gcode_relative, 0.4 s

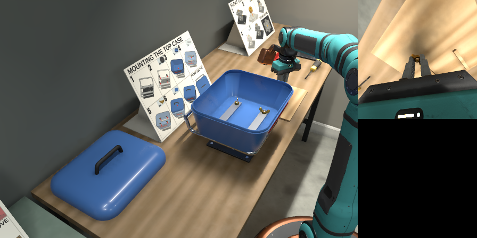R 404 -499 47, 0 0 -100, 55 83 0, 15. Camera 164 787 786, 41 -69 -60, -86 -51 0

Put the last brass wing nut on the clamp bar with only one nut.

G91 G1 X13.5 Y58.3 Z71.2 A-0.2 B0.1 C-11.4 S7.8
